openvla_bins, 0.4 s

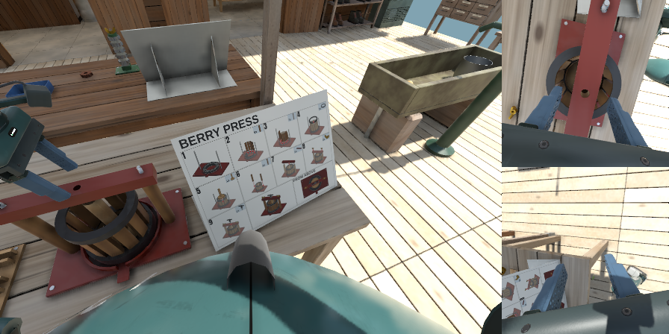R 460 -14 330, 0 36 93, 57 77 -30, 52. L -341 22 378, 19 58 79, 34 72 -61, 62. Base. Head 0 49. Camera 543, 0 -66 -75

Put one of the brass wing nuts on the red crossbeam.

128 128 128 128 128 128 121 97 126 105 133 167 185 93 128 128 128 128 128
